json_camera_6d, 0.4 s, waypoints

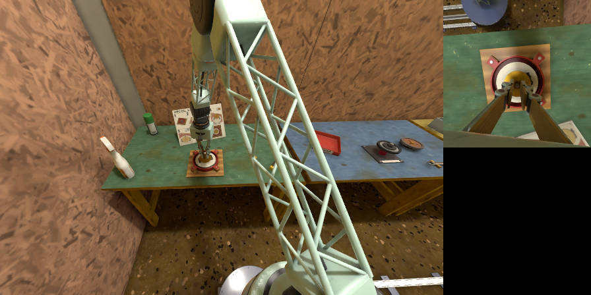R -110 47 981, 0 73 69, -98 -12 13, 18. Camera 794, 0 -73 -69
{"arm": {"position": [-0.110, 0.047, 0.981], "rotation": [-0.174, 0.676, -0.716, -0.985, -0.117, 0.129], "gripper": 0.018}}

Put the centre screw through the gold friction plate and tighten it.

{"arm": {"position": [-0.110, 0.047, 0.980], "rotation": [0.223, 0.669, -0.709, -0.975, 0.156, -0.159], "gripper": 0.000}}
